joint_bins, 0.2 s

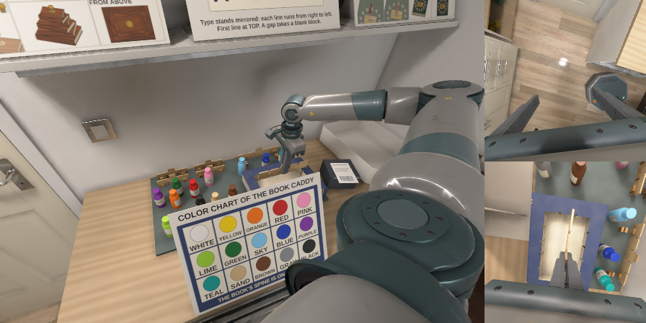R joints 71 90 -87 108 -96 74 -46, 422 -596 118, 1 0 -100, 91 -42 1, 3. L joints -4 108 5 112 107 -85 23, 435 545 332, 0 0 -100, 0 -100 0, 128. Torso joints 826. Base. Head -45 42. Camera 112 -59 698, 52 -53 -67, -71 -71 0

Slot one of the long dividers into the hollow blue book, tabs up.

121 128 124 130 123 118 132 1 126 129 129 128 128 129 128 255 128 128 128 128 128 128
